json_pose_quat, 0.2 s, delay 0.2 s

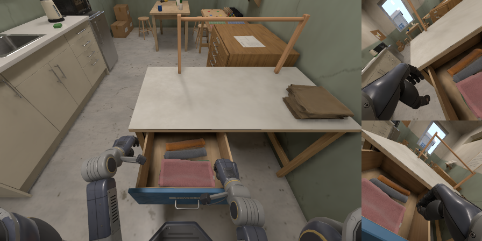R 361 -156 816, 35 0 -94, 94 2 35, 0, tips 15 43 123, 21 51 126, 4 48 124, -13 51 122, -28 53 109. L 429 200 857, 20 -5 -98, -98 -3 -20, 45, tips 15 -17 124, 21 -77 125, 4 -76 125, -13 -76 121, -27 -78 109. Base. Head 0 48. Camera 110 0 1414, 67 0 -74, 0 -100 0
{"right": {"position": [0.361, -0.156, 0.816], "rotation": [0.126, 0.687, 0.705, 0.124], "gripper": 0.000, "thumb": [0.015, 0.043, 0.123], "index": [0.021, 0.051, 0.126], "middle": [0.004, 0.048, 0.124], "ring": [-0.013, 0.051, 0.122], "little": [-0.028, 0.053, 0.109]}, "left": {"position": [0.429, 0.200, 0.857], "rotation": [0.053, -0.711, 0.695, -0.090], "gripper": 0.045, "thumb": [0.015, -0.017, 0.124], "index": [0.021, -0.077, 0.125], "middle": [0.004, -0.076, 0.125], "ring": [-0.013, -0.076, 0.121], "little": [-0.027, -0.078, 0.109]}, "base": [0.000, 0.000, 0.000], "head": [0.000, 0.838]}

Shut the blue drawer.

{"right": {"position": [0.329, -0.156, 0.817], "rotation": [0.154, 0.681, 0.699, 0.151], "thumb": [0.015, 0.044, 0.122], "index": [0.021, 0.049, 0.125], "middle": [0.004, 0.050, 0.124], "little": [-0.028, 0.054, 0.109]}, "left": {"position": [0.418, 0.236, 0.863], "rotation": [0.075, -0.708, 0.694, -0.107], "ring": [-0.013, -0.076, 0.122], "little": [-0.028, -0.078, 0.109]}, "head": [0.001, 0.838]}
